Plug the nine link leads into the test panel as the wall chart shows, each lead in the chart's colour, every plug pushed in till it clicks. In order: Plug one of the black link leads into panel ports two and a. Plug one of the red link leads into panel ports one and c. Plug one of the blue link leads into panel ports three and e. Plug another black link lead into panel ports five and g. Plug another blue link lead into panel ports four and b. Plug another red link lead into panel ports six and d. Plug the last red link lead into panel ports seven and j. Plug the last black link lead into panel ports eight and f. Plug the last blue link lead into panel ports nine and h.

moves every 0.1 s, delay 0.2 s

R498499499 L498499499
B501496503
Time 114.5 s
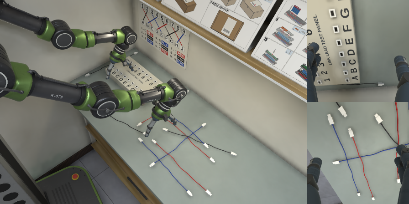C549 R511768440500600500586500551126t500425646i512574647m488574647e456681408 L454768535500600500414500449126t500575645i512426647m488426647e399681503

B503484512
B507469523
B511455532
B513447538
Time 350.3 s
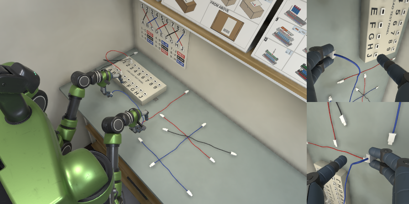C549 R489779455534586537441550437038t500472645i512527646m488527646e460781347 L451770508541586530570450551076t500542646i512450647m488449646e390782419

Lt500475493i500522498m500523498
Lt500467489i500527496m500528496
Lt500509502i500503500m500504500
Li500493501
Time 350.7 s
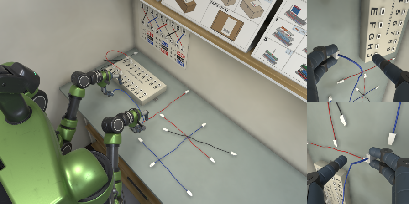C549 R489779455534586537441550437038t500472645i512527646m488527647e460781347 L451770508541587530570450551052t500529644i512461647m488460646e390782419

Li500486502m500488502
Li500490501m500492501
Ri500499500 Lt500503500i500493501m500495501
Rm500499499
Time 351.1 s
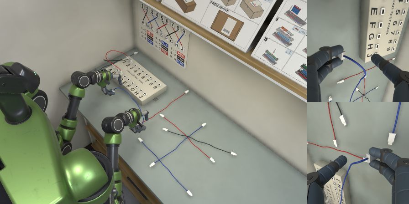C549 R489779455534586537441550437038t500472645i512527646m488527647e460781347 L451770508541587530570450551053t500535645i512465646m488464646e390782419

hold
L500498499i500499500m500501500
Ri500500501 Li500500499m500503500
L500497499i500501500
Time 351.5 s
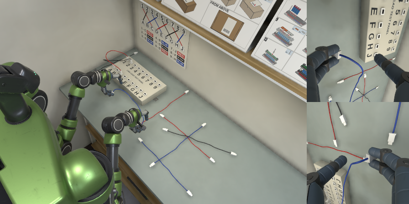C549 R489779455534586537441550437037t500472645i512527646m488526646e460781347 L451770508541587530570450551062t500538646i512460647m488459647e390782419

Rm500501500 Li500501500m500504500
Li500501500m500504499
Li500501500m500504499
Ri500501500m500500501 Li500501500m500504499
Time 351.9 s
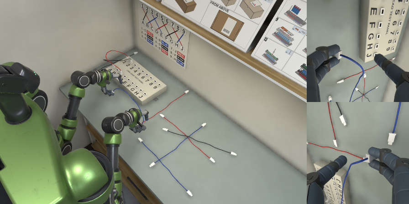C549 R489779455534586537441550437037t500472645i512526647m488526646e460781347 L451769508541587530570450551060t500538646i512461647m488460647e390782420

hold
hold
Ri500500499 Lt500496500m500501500
Lt500495500i500500499m500500501
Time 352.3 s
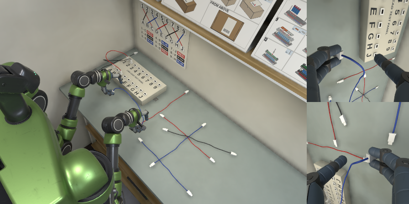C549 R489779455534586537441550437038t500472645i512527647m488527647e460781347 L451769508541587530570450551058t500538646i512463647m488463647e390782420

Lt500495500i500500499m500499500
Lt500495500i500499500
Rm500500499 L500498498t500498500i500500501m500501500
Lt500492498i500507499m500507499
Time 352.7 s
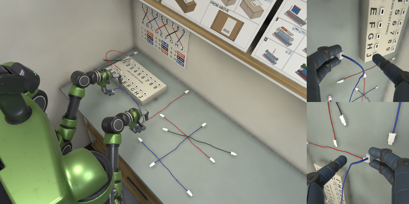C549 R489779455534586537441550437038t500472645i512527646m488527647e460781347 L451769508541587530570450551054t500534646i512464646m488463647e390782420

Lt500481494i500517497m500517497
Lt500470488i500525494m500526494
Lt500474489i500522494m500523494
Lt500513505i500495503m500496503
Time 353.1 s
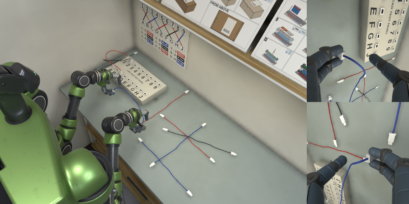C549 R489779455534586537441550437038t500472645i512527646m488527646e460781347 L451769508541587530570450551040t500525644i512469646m488468646e390782420

Lt500525510i500485505m500487505
Lt500530510i500482505m500484505
Lt500512503i500487503m500489502
Rm500501500 Lt500502500i500492501
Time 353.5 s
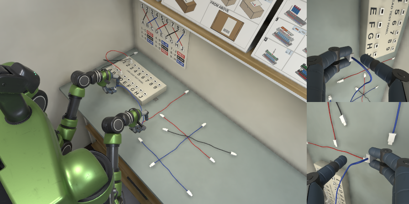C549 R489779455534586537441550437038t500472645i512527646m488527646e460781347 L451769508541587530570450551025t500519643i512478646m488477646e390782420

Rm500501501 Lt500496499
Ri500500501 Lt500497499i500498500m500501500
Rm500500501 Li500500499m500503499
L499498499i500502500m500504499
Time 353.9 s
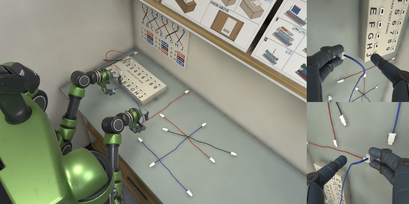C549 R489779455534586537441550437038t500472645i512527646m488527646e460781347 L451769508541587530570450551048t500531646i512466648m488466648e390782420

Li500503499m500505499
Li500503500m500505499
Ri500500499 L500498499m500506499
Li500502500m500505499
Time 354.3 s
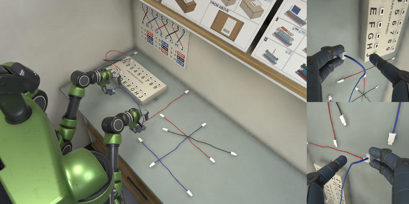C549 R489779455534586537441550437038t500472645i512527647m488527647e460781347 L451769508541587530570450551044t500529645i512469647m488468647e390782420

Rm500500499 Lm500505499
hold
Rm500500499
Ri500499500
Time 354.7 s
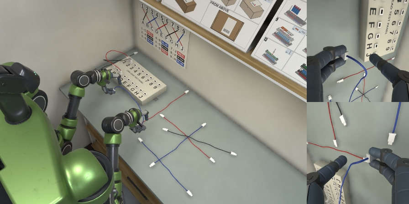C549 R489779455534586537441550437038t500472645i512527646m488527647e460781347 L451769508541587530570450551040t500529645i512472647m488472647e390782420

hold
R500494500503501500500 L500494500502500499500i500499499
R501484503508502498500 L500482504506500496500
R502473512513504497500 L504471516511500493500
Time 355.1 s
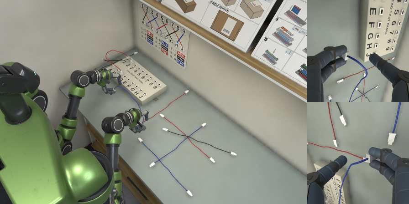C549 R489779455534586537441550437038t500472645i512527646m488527646e460781347 L451769508541587530570450551039t500529645i512473647m488472647e390782420

R502467525516506495500m500500501 L509465534515499490500i500498500
R503466539518508494500 L516466551515499488500i500498501
R503471550516508493500 L520472564513498488500
R503476557514507492500 L522479570511498489500i500498501
